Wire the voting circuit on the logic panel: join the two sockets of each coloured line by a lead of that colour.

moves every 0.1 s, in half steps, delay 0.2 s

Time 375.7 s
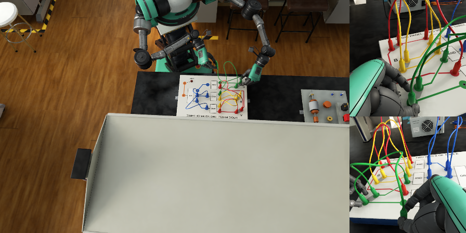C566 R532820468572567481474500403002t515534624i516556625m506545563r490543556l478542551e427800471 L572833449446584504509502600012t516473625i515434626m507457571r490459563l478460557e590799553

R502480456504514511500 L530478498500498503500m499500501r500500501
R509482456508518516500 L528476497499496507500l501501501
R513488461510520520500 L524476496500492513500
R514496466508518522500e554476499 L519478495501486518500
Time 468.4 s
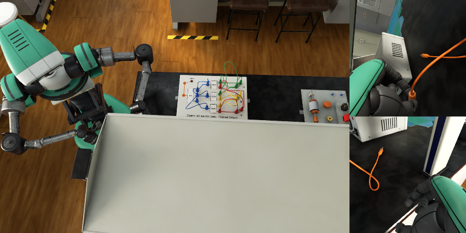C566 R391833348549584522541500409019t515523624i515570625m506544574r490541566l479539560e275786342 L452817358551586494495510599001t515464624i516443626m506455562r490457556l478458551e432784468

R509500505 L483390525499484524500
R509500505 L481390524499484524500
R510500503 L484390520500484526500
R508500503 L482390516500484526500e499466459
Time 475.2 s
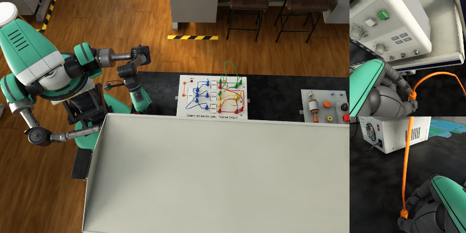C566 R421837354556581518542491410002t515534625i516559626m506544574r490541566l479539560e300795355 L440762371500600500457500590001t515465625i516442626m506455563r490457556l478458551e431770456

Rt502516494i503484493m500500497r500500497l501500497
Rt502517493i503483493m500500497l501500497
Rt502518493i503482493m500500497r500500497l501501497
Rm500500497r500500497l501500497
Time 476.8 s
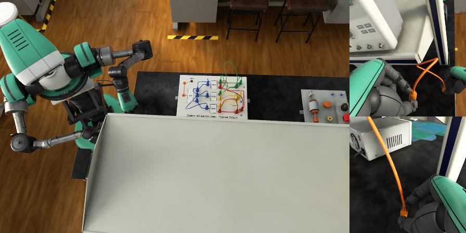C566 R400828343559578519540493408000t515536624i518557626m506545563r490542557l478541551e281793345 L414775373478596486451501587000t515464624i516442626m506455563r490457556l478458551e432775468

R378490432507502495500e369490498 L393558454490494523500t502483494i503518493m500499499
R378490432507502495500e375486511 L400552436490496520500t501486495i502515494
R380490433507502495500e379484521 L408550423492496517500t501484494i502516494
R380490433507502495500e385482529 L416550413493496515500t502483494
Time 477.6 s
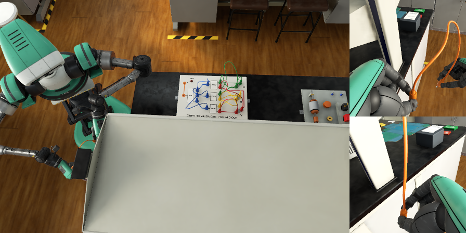C566 R350823316567571523536497407000t516536624i518557626m506545563r490543556l478542551e230789348 L372797346454584472446498584000t515464624i516442626m507454562r490457556l478458551e431782448

R408490448507502495500t505517494 L440536427495496509500e466518427
R431494461 L455528444495498506500
R453494476502500497500 L471518462495498503500
R476498489 L486510482
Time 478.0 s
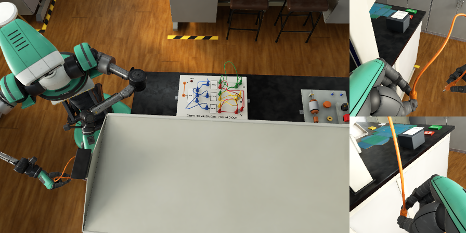C566 R329821304570567525533500406001t517535624i518557626m506545563r490543556l478542551e214785356 L357805330448579468445497583000t516464624i516443626m507454562r490457556l478458551e424788429

Lt501486495i502514495r499500499
Lt500491497i501509497
Lt500493498i501507498
Rt501518494 Lm500501501l500500501
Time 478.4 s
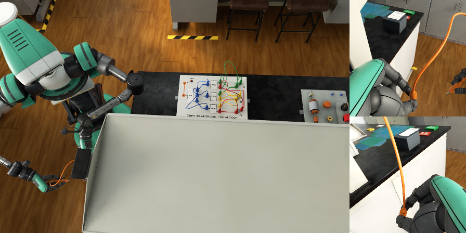C566 R324820302571566525534500406001t519535624i518557626m506545563r490543556l478542551e211785359 L354806326447578466444498583000t515464624i516442626m507454562r490457556l478458551e421789424

Lr500500501
B498501500
B493504498
B485509496
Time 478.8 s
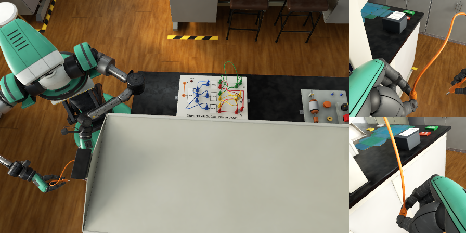C566 R324821302571566525534500406000t518536624i518557626m506545563r490543556l478542551e211785359 L355806326447578466444498583001t515464624i516442626m507455563r490457556l478458551e421789424

B476515495
B467520494
B460524492
B455527490
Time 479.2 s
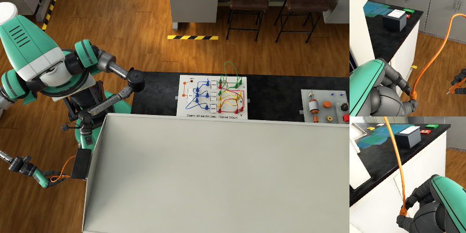C566 R323821309571566525533500405000t518536624i518557626m506545563r490543556l478542551e211785366 L354807334447578467445498583001t515464624i516442626m507455563r490457557l478458551e422789430

B451530488
B446533488
B443535487
B441536487
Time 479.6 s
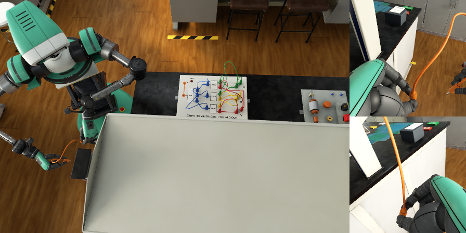C566 R321821332572566522530500405000t518536624i518557626m506545563r490543556l478542551e211785390 L352807355446578469448498585001t515464624i516442626m507455563r490457557l478458551e423789448

B441537487
B441536487
B443535487
B446533488
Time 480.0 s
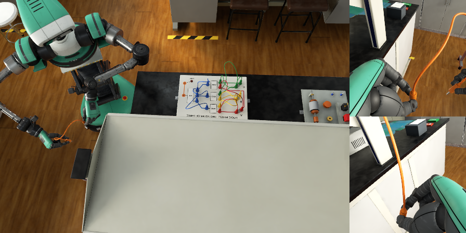C566 R320820360573566520526500403000t518536624i518557626m506545563r490543556l478542551e212785422 L352806382445578471451498587001t515464624i516442626m507455563r490457557l478458551e426789472

B451530490
B456527491
B462523492
B469519493
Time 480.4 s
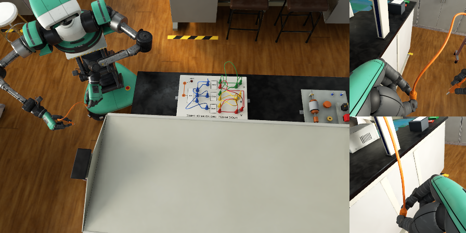C566 R319820386573566517523500403000t518536624i518557626m506545563r490543556l478542551e213785452 L352806407444578472454498589001t515464624i516442626m507455563r490457557l478458551e429789494

B477514494
B485509496
hold
B499504500
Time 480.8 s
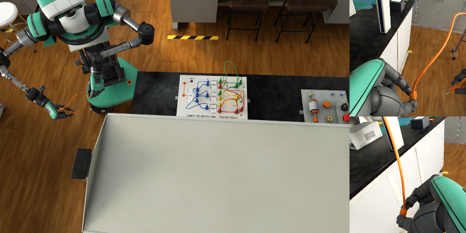C566 R319820400573566515521500402000t518536624i518557626m506545563r490543556l478542551e215785469 L353806420443578473455498590001t515464624i516442626m507455563r490457557l478458551e432789507

B500509499
B500517498
B500524497
B500532496
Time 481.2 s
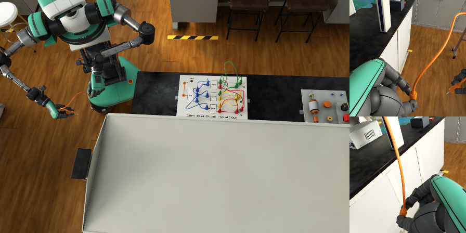C566 R321821400574566516521500402000t518536624i518557626m506545563r490543556l478542551e217785472 L354807420443578474456498590001t515464624i516442626m507455563r490457557l478458551e433789509

B500538495
B501544494
B501550494
B501556493
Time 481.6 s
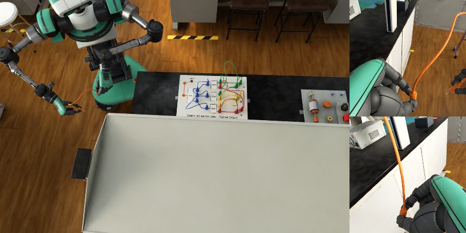C566 R332821405574566515519500402000t518536624i518557626m506545563r490543556l478542551e227785477 L366806425443578474457498590001t515464624i516442626m507455563r490457557l478458551e445789512

B501560492
B501564491
Rt501517494 B501567491
B501570491
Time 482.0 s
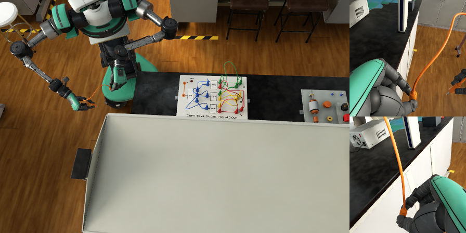C566 R352820411574566513517500402000t518536624i518557626m506545563r490543556l478542551e248785485 L386806431442578476459498591001t515464624i516442626m507455563r490457557l478458551e466789515

B501572491
B501574491
B501574491
B501573491
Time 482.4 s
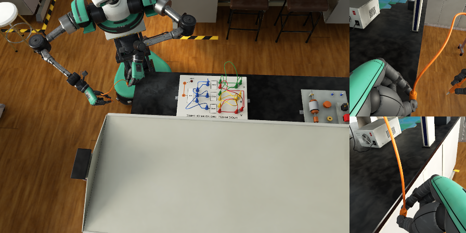C566 R377821419574566511515500401000t518536624i518557626m506545563r490543556l478542551e274785496 L411806437442578477461498592001t515464624i516442626m507455563r490457557l478458551e492789520

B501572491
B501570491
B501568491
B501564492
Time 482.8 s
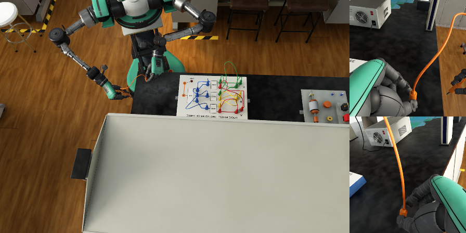C566 R402820427575566509512500401000t518536624i518557626m506545563r490543556l478542551e302785506 L437806444441578479464498593001t515464624i516442626m507455563r490457557l478458551e521789524

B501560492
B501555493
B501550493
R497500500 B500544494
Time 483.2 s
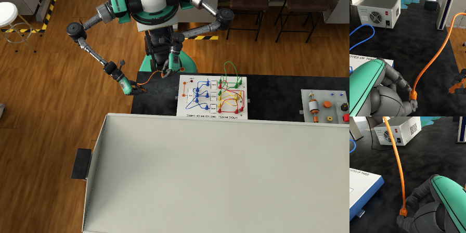C566 R425820432575566507510500400000t518536624i518557626m506545563r490543556l478542551e326785514 L460806449440578480466498594001t515464624i516442626m507455563r490457557l478458551e546789527

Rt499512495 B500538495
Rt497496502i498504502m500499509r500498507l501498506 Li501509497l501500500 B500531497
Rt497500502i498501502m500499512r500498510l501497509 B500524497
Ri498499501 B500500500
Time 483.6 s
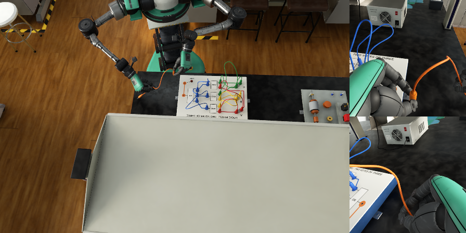C566 R440820436575566506508500400000t517541623i519551624m506545563r490543556l478542551e344785520 L476806452440578481468498595001t515464624i516442626m507455563r490457557l478458551e564789529

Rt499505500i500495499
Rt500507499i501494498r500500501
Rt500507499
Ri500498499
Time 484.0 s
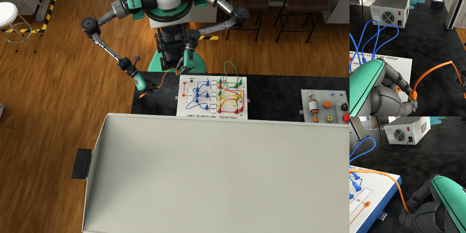C566 R441821436575566506508500400000t515540625i516552626m506544574r490541566l479539560e347785520 L476806452440578481467498595001t515465624i516442626m507455563r490457557l478458551e567789530

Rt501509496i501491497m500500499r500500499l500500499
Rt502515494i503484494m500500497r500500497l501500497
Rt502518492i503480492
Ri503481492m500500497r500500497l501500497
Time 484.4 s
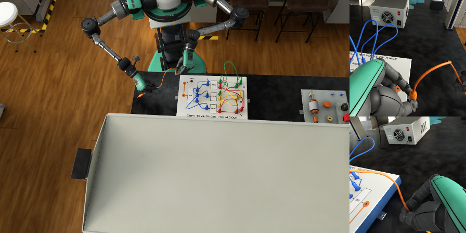C566 R442820436575566506508500400000t515543625i516553626m506544574r490541566l479539559e347785521 L478806452440578481467498595001t515465624i516442626m507455563r490457557l478458551e567789530

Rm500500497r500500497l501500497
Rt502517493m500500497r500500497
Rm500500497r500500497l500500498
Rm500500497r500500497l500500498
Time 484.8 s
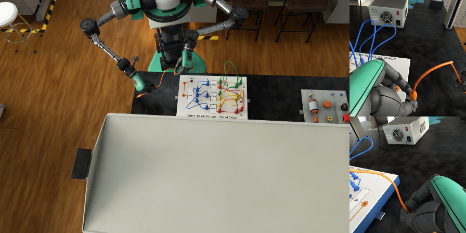C566 R441821436575566506508500400000t514543624i517551626m506544570r490540561l480539555e347785521 L476806452440578481468498595001t515465624i516442626m507455563r490457557l478458551e567789529

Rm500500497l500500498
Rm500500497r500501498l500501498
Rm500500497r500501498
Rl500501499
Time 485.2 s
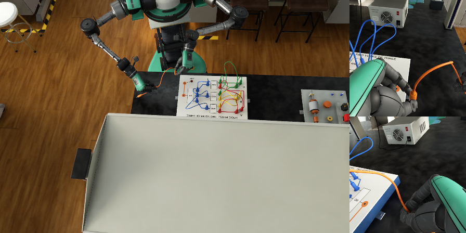C566 R441821436575566506508500400000t514543624i517551626m506544566r490540558l479539553e347785521 L476806452440578481468498595001t515465624i516442626m507455563r490457557l478458551e567789529

Rm500501498
Rt503513494i502486494m500501500
Rt502499498i500500498m500500505r500500503l500500503
Rt502485500i499515500r500499504l500499506
Rt501482500i498519500m500498506r500499508l500499506
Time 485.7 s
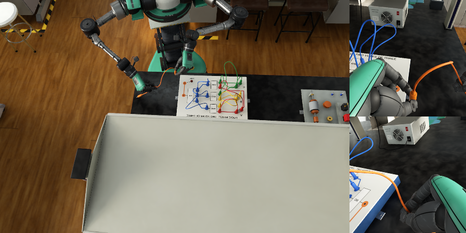C566 R441821436575566506508500400000t514542624i517551626m506545563r490541557l479540552e347785521 L476806452440578481468498595001t515465624i516442626m507455563r490457557l478458551e567789529

Rm500500502
Rm500500502
Ri500502500m500500502l501500502
Rm500500502r500500501
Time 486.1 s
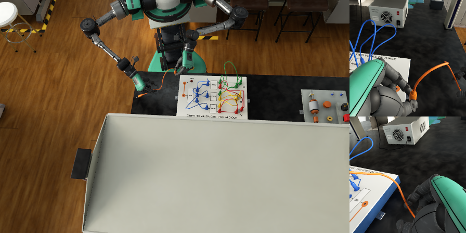C566 R441821436575566506508500400015t515526624i515568625m506543570r490540564l478539558e347785521 L477806452440578481468498595001t515465624i516442626m507455563r490457557l478458551e567789529

Rm500500502
Rm500500502
Rm500500502
Rm500500502
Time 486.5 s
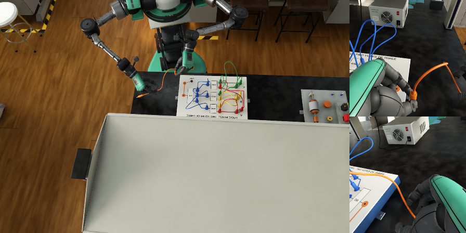C566 R441821436575566506508500400019t515523624i515570625m506543572r490540566l479539560e347785521 L477806452440578481468498595001t515465624i516442626m507455563r490457557l478458551e567789529

hold
R494496501
R486494499
R478490498
R471486498
R467484497
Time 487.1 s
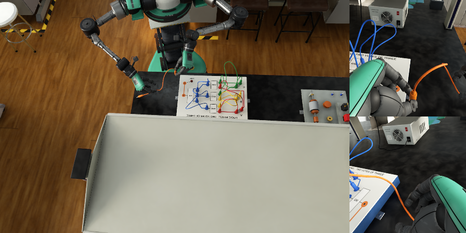C566 R440820436575566506508500400019t515523624i515570625m506543574r490540566l479539560e346785521 L477806452440578481468498595001t515465624i516442626m507455563r490457557l478458551e567789529

R467484497
R470486496
R476488499
R484492500
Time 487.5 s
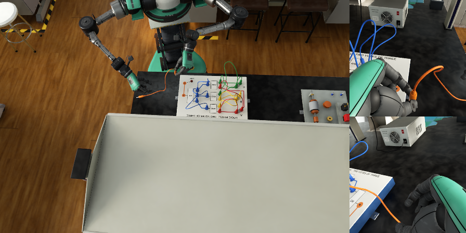C566 R433817435575566506508500400019t515523624i515570625m506543574r490540566l479539560e344784524 L476806452440578481468498595001t515465624i516442626m507455563r490457557l478458551e567789529

hold
R500498500
hold
R500498500
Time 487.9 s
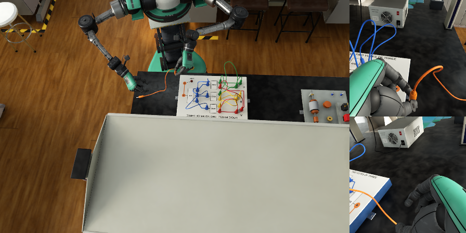C566 R430816435575566506508500400019t515523624i515570625m506543574r490540566l479539560e343784526 L476806452440578481468498595001t515465624i516442626m507455563r490457557l478458551e567789529

R500500500 L500492500500502497500
R500504503500500503500 L500480497499504494500
R501508506499502504500 L501464493501506488500
R501510506499502504500 L500450490502510484500
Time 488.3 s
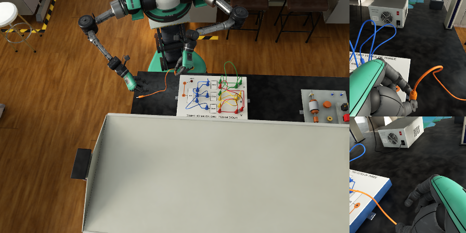C566 R430816435575566506508500400019t515523624i515570625m506543574r490540566l479539560e344784526 L477806452441578482468498595001t515465624i516442626m507455563r490457557l478458551e567789529

R502512507499502507500 L500432487502512478500
R503516510500502510500 L500418484501516473500
R503518510500504510500 L499410482501518470500e458430472
R503522512500504510500 L499408482502518468500e453424476
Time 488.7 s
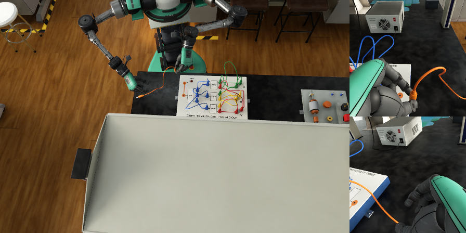C566 R430818436572569505507500400019t515523624i515570625m506543574r490540566l479539560e343784526 L477797450449585486474500597001t515465624i516442626m507455563r490457557l478458551e563782525

R503524512500504513500 L498406483502516468500
R503526515499504514500 L498406483502516468500
R504528514499504514500 L499406482502518468500t501490497i502510497
R504526514500504513500 L499408482501518470500t501491497i502509497r500500499
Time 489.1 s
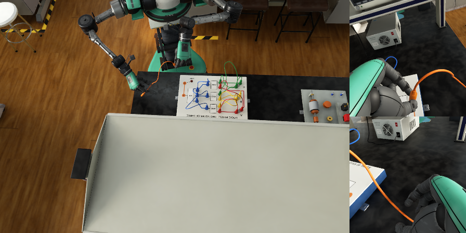C566 R430823438567574503504500400019t515523624i515570625m506543574r490540566l479539560e343784527 L478778446467594493487503599001t515465624i516442626m507455563r490457557l478458551e553768520

R503522512500504513500 L500412484501518470500t501489497i502511496
R503520512499502512500 L501418483501516470500t501488496i502513495
R503516510498502509500 L500456487500512477500t501486496i502514495m500499499
R504514508499502507500 L501508493500508487500t501484494i502515494
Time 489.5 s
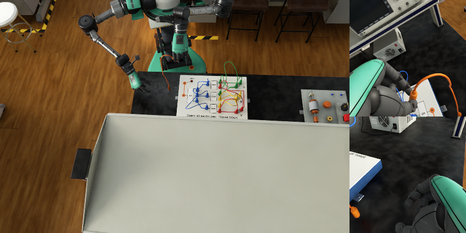C566 R431828441559581501501500400019t515523624i515570625m506543574r490540566l479539560e343784526 L478759443488599498501502600000t515464624i516442626m507455563r490457556l478458551e539754518

R503512505501502506500 L504538495499504494500t502482494i503517494
R503508502501502506500 L504538498t502488496i502512496e520516498
R500504503 L500524500t501493498i501508498e511506499
L499510502i500508497
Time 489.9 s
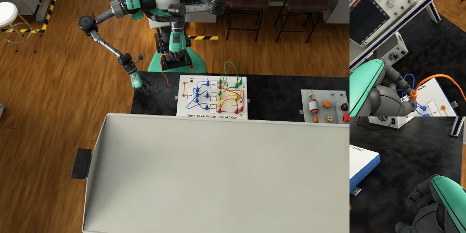C566 R431832443555584500500500400019t515523624i515570625m506543574r490540566l479539560e344785526 L479757441500600499508501600000t515464624i516443626m507454563r490457556l478458551e533751517

Lm500501501
hold
hold
hold
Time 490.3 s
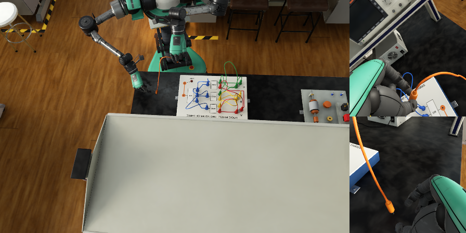C566 R431832443554584499499500400019t515523624i515570625m506543574r490540566l479539560e344785526 L479761441500600499508501600001t515465624i516442626m507455563r490457556l478458551e535752517

hold
hold
hold
hold
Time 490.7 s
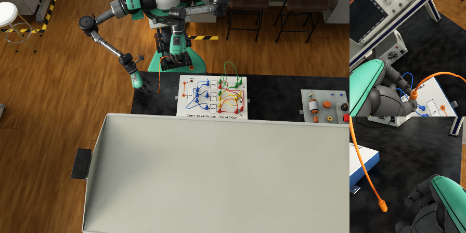C566 R431832443554584499499500400019t515523624i515570625m506543574r490540566l479539560e344785526 L479761441500600499508501600001t515465624i516442626m507455563r490457556l478458551e535752517

hold
hold
hold
hold
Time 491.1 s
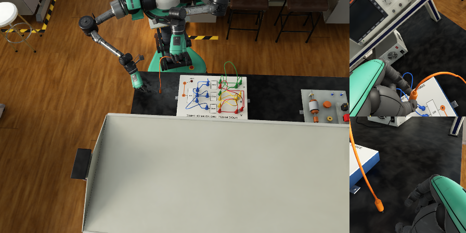C566 R431832443554584499499500400019t515523624i515570625m506543574r490540566l479539560e344785526 L479761441500600499508501600001t515465624i516442626m507455563r490457556l478458551e535752517

hold
hold
hold
hold
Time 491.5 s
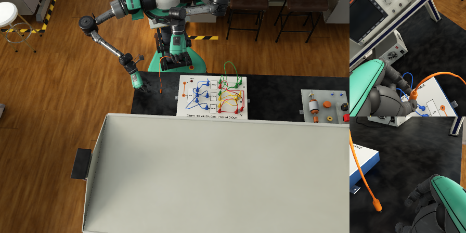C566 R431832443554584499499500400019t515523624i515570625m506543574r490540566l479539560e344785526 L479761441500600499508501600001t515465624i516442626m507455563r490457556l478458551e535752517

hold
hold
hold
hold
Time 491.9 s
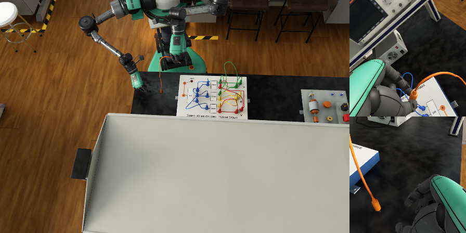C566 R431832443554584499499500400019t515523624i515570625m506543574r490540566l479539560e344785526 L479761441500600499508501600001t515465624i516442626m507455563r490457556l478458551e535752517

R511504499499500502500
R525508497
R541516494499500504500
R550518491499500507500
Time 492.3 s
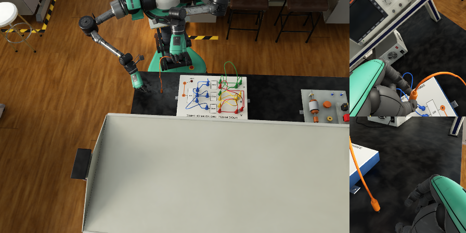C566 R432833443553585499499500400019t515523624i515570625m506543574r490540566l479539560e344785525 L479761441500600499508501600001t515465624i516442626m507455563r490457556l478458551e535752517

R552516492e532504456
R549508496498500503500 Lt502492498
R541502499
R532500502
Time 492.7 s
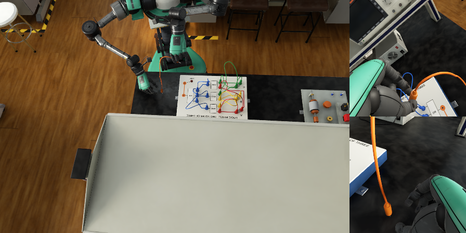C566 R441836441550586499499500400019t515523624i515570625m506543574r490540566l479539560e350787517 L479761441500600499508501600001t515465624i516442626m507455563r490457556l478458551e535752517

R517500501
hold
hold
hold
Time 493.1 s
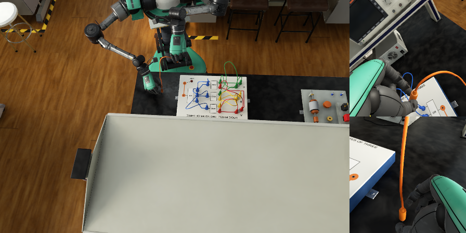C566 R448837441550587498499498400019t515523624i515570625m506543574r490540566l479539560e353788513 L479761441500600499508501600001t516465625i516443626m507455563r490457556l478458551e535752517

hold
R504500501t500502500i500498500
R506500502t500504500i500495500
R504498501
Rt500503500i500495500
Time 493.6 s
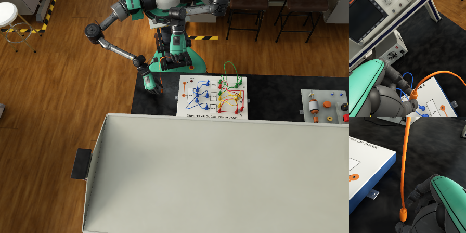C566 R448837441550587498499498400017t515524624i515570625m506543574r490540566l479539560e353788513 L479761441500600499508501600001t516465625i516443626m507455563r490457556l478458551e535752517

Rt500503500i500495500
Ri500495500
Rt500503500i500495500
Rt500503500i501495500
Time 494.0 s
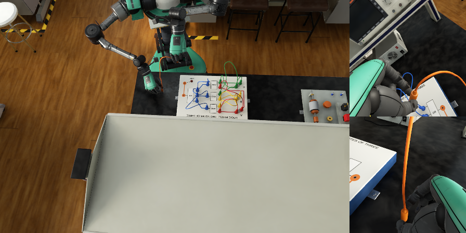C566 R449837441550587498499498400010t515528624i515563626m506543574r490540566l479539560e354788512 L479761441500600499508501600001t516465625i516443626m507455563r490457556l478458551e535752517

Rt500503500i501495500
Rt500503500i501495500
Rt499503500i500495500
Rt500502500i500497499
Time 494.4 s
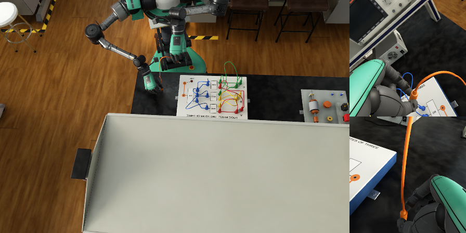C566 R449837441550587498499498400004t515531624i516558626m506543574r490540566l479539560e354788512 L479761441500600499508501600001t516465625i516443626m507455563r490457556l478458551e535752517

Rt500508497i501491496m500500498r500501498l500500498
Rt502515495i503486494m500500497r500500497
Rt502517494i503484493m500500497l501500497
Rm500500497r500500497
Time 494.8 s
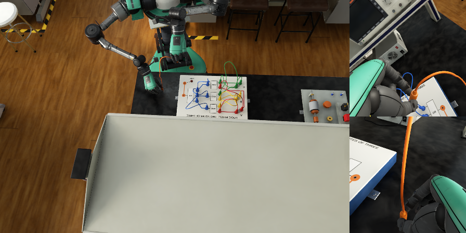C566 R449837441550587498499498400002t515532624i516555625m506543573r490540565l479539559e354788512 L479761441500600499508501600001t516465625i516443626m507455563r490457556l478458551e535752517

Rm500500497r500500497l501500497 L502502501
R500492500m500500497 L506518505499496507500
R500484500m500500497r499500497l500500498 L513540510500492516500
R502474501m500500497l500500498 L523568516499486527500
